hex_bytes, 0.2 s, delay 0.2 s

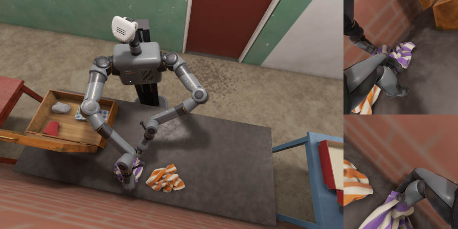R -210 1114 -1, 1 100 0, 0 0 -100, 0, tips 16 36 124, 24 51 125, 6 54 124, -13 48 121. L -167 1148 239, 0 100 0, 55 0 84, 45, tips 17 -16 124, 26 -78 125, 6 -78 124, -15 -78 121. Base. Camera 1999, 2 92 39, 100 -3 0

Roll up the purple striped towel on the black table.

80A801801800800800FFF8008008008008008008008008008008008007B67618387FF800780873800800800800800800800800800800800800800800800
